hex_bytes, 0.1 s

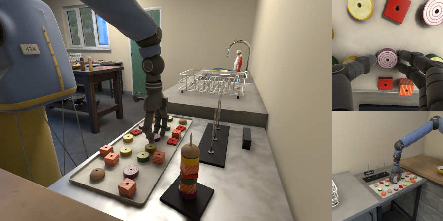R -39 316 602, 2 100 0, 38 -1 93, 44, tips 0 -34 175, 15 33 177, -15 32 177. Camera 340, 0 34 94, 100 -1 0

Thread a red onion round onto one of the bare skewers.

7FD8017DC800800800C0F80080D800800800800800800800
